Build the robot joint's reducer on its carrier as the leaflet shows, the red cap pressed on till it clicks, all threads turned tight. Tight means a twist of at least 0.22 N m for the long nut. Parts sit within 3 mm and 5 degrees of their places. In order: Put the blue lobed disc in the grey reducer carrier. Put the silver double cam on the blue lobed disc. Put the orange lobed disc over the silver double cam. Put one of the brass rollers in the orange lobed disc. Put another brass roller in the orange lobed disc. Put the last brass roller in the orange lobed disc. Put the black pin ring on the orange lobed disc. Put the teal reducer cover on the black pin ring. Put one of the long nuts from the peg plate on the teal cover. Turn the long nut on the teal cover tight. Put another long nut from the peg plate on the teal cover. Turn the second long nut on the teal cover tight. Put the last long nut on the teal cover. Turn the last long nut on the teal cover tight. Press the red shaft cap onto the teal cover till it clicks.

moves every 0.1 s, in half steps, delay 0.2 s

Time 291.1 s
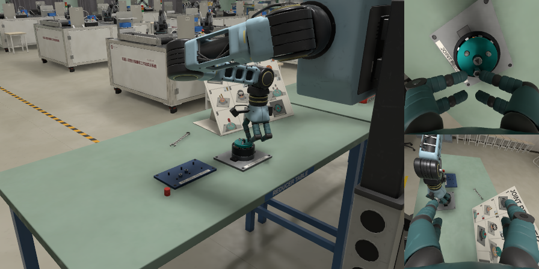C522 R563545578424557468449479584111t519434631i519566631m481566631r481434631e668548567 L542617523500600500476500597015t519517611i519486609m481486609r481514609e488540473

L485500539t500497498
L483500521t500499500
L481498503t500501500
L477498491t500501501
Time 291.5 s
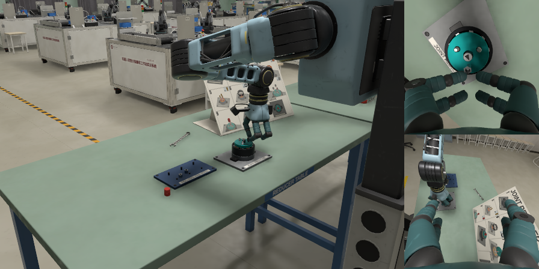C522 R563545577424558469449479583111t519434631i519566631m481566631r481434631e668547567 L542617527500600499476501597012t519513608i519485609m481486609r481514609e490541475

L482500473i500503499
L493500459i500505498
L511500466i500505498
L525500479i500502499
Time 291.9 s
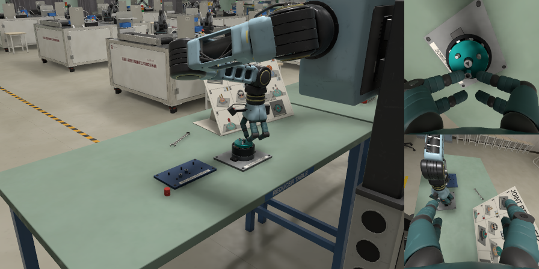C522 R564545577424557469449479583111t519434631i519566631m481566631r481434631e668547567 L540617526500600500476500597015t519514609i519483610m481486609r481514609e489540473

L529500486t500499499i500499500
L526500488t500497498
L510500512t500496497
L496500538t500495497
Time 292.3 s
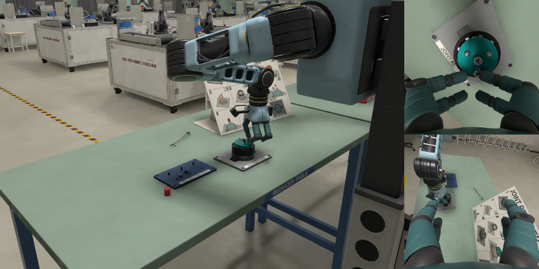C522 R563545578424557468449479584111t519434631i519566631m481566631r481434631e668548567 L543617523500600500476500597016t519518611i519486609m481486609r481514609e488541473

L485500539
L483500521t500500501
L481498503
L477498491i500502500
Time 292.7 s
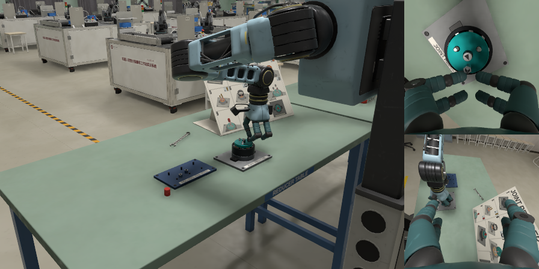C522 R563545577424558469449479583111t519434631i519566631m481566631r481434631e668547567 L542617527500600499476501597012t519513608i519485609m481486609r481514609e490541475

L482500473e484490482
L493500459i500505498
L510500465i500505498
L525500479i500502499
